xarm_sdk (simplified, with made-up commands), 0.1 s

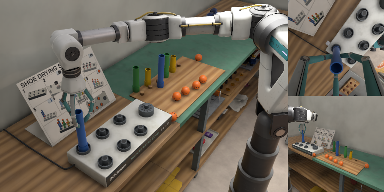R 711 -76 1027, 0 2 -100, -80 60 1, 26, tips 0 -18 198, 18 10 198, -17 10 199. Base. Camera 578 773 1742, -10 -80 -58, -99 12 1
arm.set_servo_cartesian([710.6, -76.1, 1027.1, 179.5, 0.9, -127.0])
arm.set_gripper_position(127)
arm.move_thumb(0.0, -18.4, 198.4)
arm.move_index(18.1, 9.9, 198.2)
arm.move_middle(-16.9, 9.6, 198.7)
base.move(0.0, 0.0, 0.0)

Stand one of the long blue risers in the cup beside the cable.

arm.set_servo_cartesian([710.9, -76.0, 1027.2, 179.4, 0.8, -127.0])
arm.set_gripper_position(103)
arm.move_thumb(0.0, -19.6, 198.4)
arm.move_index(19.1, 9.9, 198.2)
arm.move_middle(-18.0, 9.5, 198.7)
base.move(-0.1, 0.0, 0.0)
